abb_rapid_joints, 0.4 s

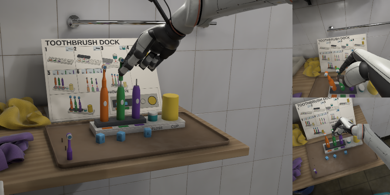R joints 0 -6 108 11 32 24, 676 98 1000, 32 58 -75, 86 -50 -2, 0, tips 21 54 176, 23 81 178, 9 63 93, -14 59 84, -31 58 76. Torso joints 288. Camera -197 671 1190, 77 -58 -26, -60 -80 3
MoveAbsJ [-0.4,-6.0,108.0,11.2,32.2,24.0], vmax, fine, tool0;
g_MoveTo 0.0;
Set_thumb [21.4,53.9,176.5];
Set_index [22.9,81.1,178.0];
Set_middle [9.0,63.2,93.0];
Set_ring [-14.4,58.8,83.5];
Set_little [-30.5,58.2,75.5];
Set_torso [287.5];

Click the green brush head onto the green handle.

MoveAbsJ [-0.3,-5.9,108.5,11.9,31.7,23.5], vmax, fine, tool0;
g_MoveTo 0.1;
Set_thumb [22.2,59.2,175.0];
Set_index [23.4,76.7,176.7];
Set_middle [8.9,62.5,93.3];
Set_ring [-14.7,58.7,83.4];
Set_little [-29.8,57.9,76.2];
